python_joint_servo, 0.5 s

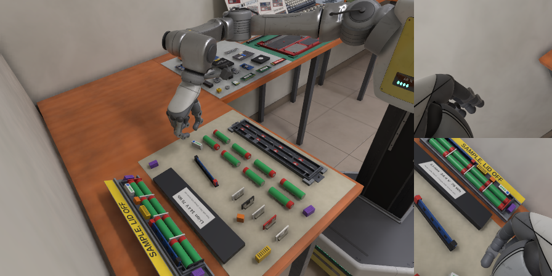R joints 54 74 -40 89 -102 70 -165, 653 -373 57, -10 -3 -99, 98 17 -11, 9, tips 17 33 122, 18 69 123, 7 47 80, -11 43 71. L joints 78 72 -36 114 79 -99 56, 624 298 307, 0 0 -100, -100 0 0, 104, tips 9 10 133, 25 -112 135, 6 -113 135, -11 -113 131. Torso joints 601. Base. Camera 930 140 530, -41 -64 -65, -79 61 -10
right.servo_j([0.937, 1.299, -0.704, 1.559, -1.783, 1.223, -2.876])
right.gripper.move(0.009)
right.move_thumb(0.017, 0.033, 0.122)
right.move_index(0.018, 0.069, 0.123)
right.move_middle(0.007, 0.047, 0.080)
right.move_ring(-0.011, 0.043, 0.071)
left.servo_j([1.360, 1.259, -0.632, 1.993, 1.374, -1.721, 0.971])
left.gripper.move(0.104)
left.move_thumb(0.009, 0.010, 0.133)
left.move_index(0.025, -0.112, 0.135)
left.move_middle(0.006, -0.113, 0.135)
left.move_ring(-0.011, -0.113, 0.131)
torso.move(0.601)
base.move(0.000, 0.000, 0.000)

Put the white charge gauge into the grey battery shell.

right.servo_j([0.908, 1.293, -0.713, 1.572, -1.794, 1.198, -2.869])
